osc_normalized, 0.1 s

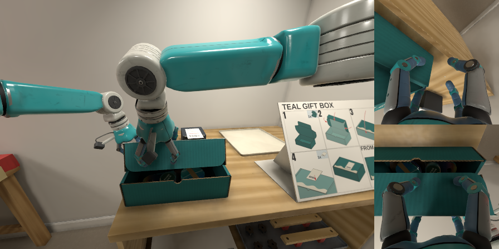R 471 35 154, 40 0 -92, 65 71 28, 84, tips 0 -48 123, 50 0 123, 0 50 124, -49 0 123. L 614 149 60, 13 -26 -96, 4 97 -25, 60, tips 0 37 123, 37 0 124, 0 -37 123, -37 0 123. Base. Camera 169 -9 342, 93 -9 -35, -10 -100 0

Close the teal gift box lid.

[0.000, 0.000, 0.000, 0.000, 0.000, 0.000, -0.30, 0.000, 0.000, 0.000, -0.008, 0.000, -0.003, 0.000, -0.006, -0.002, 0.006, 0.000, 0.003, 0.000, 0.000, 0.000, 0.000, 0.000, 0.000, 0.04, 0.000, 0.000, 0.000, 0.000, 0.000, 0.000, 0.000, 0.000, 0.000, 0.000, 0.000, 0.000, 0.000, 0.000, 0.000]
